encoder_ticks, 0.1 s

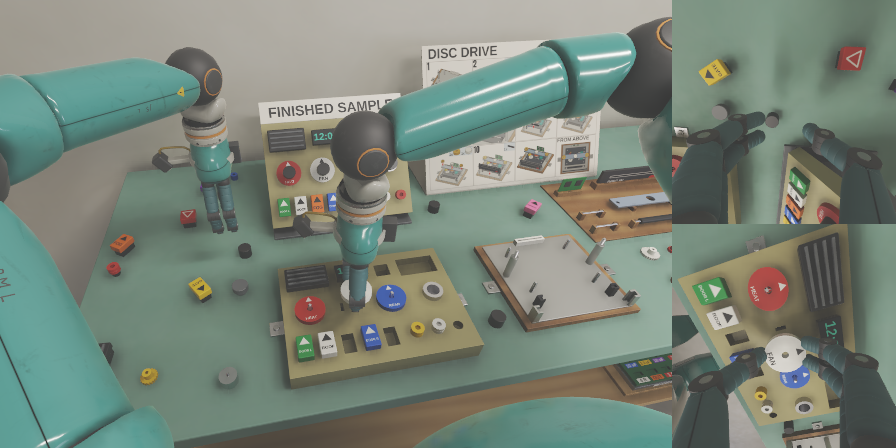R joints 144 38 -95 104 113 -74 103, 415 48 872, 0 -1 -100, 97 -23 0, 36, tips 0 -27 145, 12 26 146, -12 27 146. L joints 137 66 -105 80 -67 81 40, 602 232 885, 0 0 -100, 100 3 0, 41, tips 0 29 146, 12 -28 146, -12 -29 147. Torso joints 336. Base. Camera 69 153 1319, 73 -16 -67, -20 -98 1
3682,2478,971,3226,3336,1204,3224,36,0,-27,145,12,26,146,-12,27,146,3605,2794,858,2963,1290,2972,2503,41,0,29,146,12,-28,146,-12,-29,147,336,0,0,2048

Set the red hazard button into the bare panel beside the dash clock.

3681,2474,972,3226,3334,1214,3245,21,0,-17,143,12,19,145,-12,19,144,3566,2759,868,2792,1291,3001,2373,41,0,30,146,12,-29,146,-12,-29,147,336,0,0,2048
